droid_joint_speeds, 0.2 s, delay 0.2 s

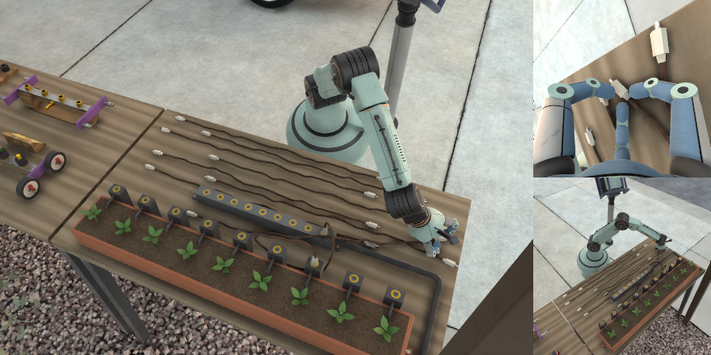R joints -41 29 86 33 56 77, 328 474 864, -32 47 -82, 46 -68 -57, 22, tips 0 -19 132, 17 9 132, -17 10 132. Torso joints 123. Base. Camera 1095 350 1908, -57 -30 -77, -43 90 -3

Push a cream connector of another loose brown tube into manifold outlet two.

[0.00, 0.01, 0.01, 0.01, -0.02, -0.01, 0.84, 0.000, 0.000, 0.000, 0.000, 0.000, 0.000, 0.000, 0.000, 0.000, 0.000, 0.000, 0.000, 0.00]
